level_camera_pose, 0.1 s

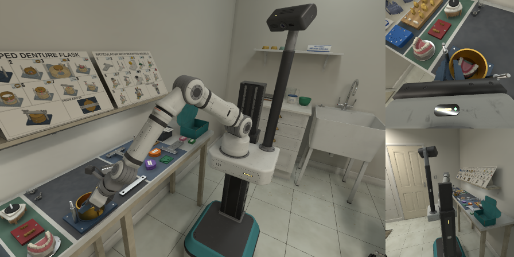R -377 566 525, -72 70 -5, -7 0 100, 17. Base. Camera 645, 2 40 92, 100 -4 0
R406642381428570495493500600017 B500500500

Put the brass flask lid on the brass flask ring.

R406636383429570495493500600017
